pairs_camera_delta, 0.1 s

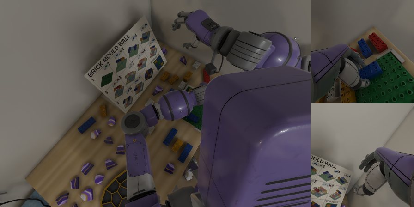R 88 -227 479, -31 -15 94, -49 -82 -29, 48, tips 15 15 124, 24 78 125, 6 78 125, -10 40 66. L 260 -38 797, 3 35 93, -55 79 -28, 29, tips 15 -24 124, 24 -68 126, 6 -69 126, -10 -43 56. Base. Camera 769, -2 -35 -94

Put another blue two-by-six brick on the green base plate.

R: position x=+0 y=+0 z=+0 grip=+1 thumb thumb_x=+0 thumb_y=+0 thumb_z=+0 index index_x=+0 index_y=-1 index_z=+0 middle middle_x=+0 middle_y=+0 middle_z=+0 ring ring_x=+0 ring_y=+0 ring_z=+0 | L: position x=+0 y=-4 z=-12 grip=+3 thumb thumb_x=+0 thumb_y=+1 thumb_z=+0 index index_x=+0 index_y=-2 index_z=+0 middle middle_x=+0 middle_y=-2 middle_z=+0 ring ring_x=+0 ring_y=+0 ring_z=+0
